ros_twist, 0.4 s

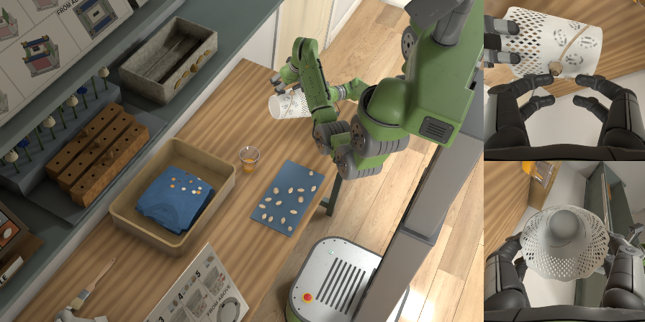R 437 -246 161, 57 81 14, -49 20 85, 112, tips 19 -65 147, 18 64 147, -18 64 147, -18 -62 147. L 493 -204 242, 27 -21 -94, 57 82 -1, 29, tips 18 22 131, 18 -22 130, -18 -22 130, -18 21 131. Base. Camera -22 1138 1606, 28 -55 -78, -87 -49 3

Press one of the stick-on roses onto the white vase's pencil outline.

right_twist: {linear: {x: 0.000, y: 0.000, z: 0.000}, angular: {x: 0.00, y: 0.00, z: 0.00}}
right_gripper: {position: 0.097}
right_thumb: {thumb_x: 0.000, thumb_y: 0.000, thumb_z: 0.000}
right_index: {index_x: 0.000, index_y: 0.000, index_z: 0.000}
right_middle: {middle_x: 0.000, middle_y: 0.000, middle_z: 0.000}
right_ring: {ring_x: 0.000, ring_y: 0.000, ring_z: 0.000}
left_twist: {linear: {x: 0.001, y: 0.003, z: -0.013}, angular: {x: 0.00, y: 0.00, z: 0.00}}
left_gripper: {position: 0.028}
left_thumb: {thumb_x: 0.000, thumb_y: 0.000, thumb_z: 0.000}
left_index: {index_x: 0.000, index_y: 0.000, index_z: 0.000}
left_middle: {middle_x: 0.000, middle_y: 0.000, middle_z: 0.000}
left_ring: {ring_x: 0.000, ring_y: 0.000, ring_z: 0.000}
cmd_vel: {linear: {x: 0.000, y: 0.000}, angular: {z: 0.000}}
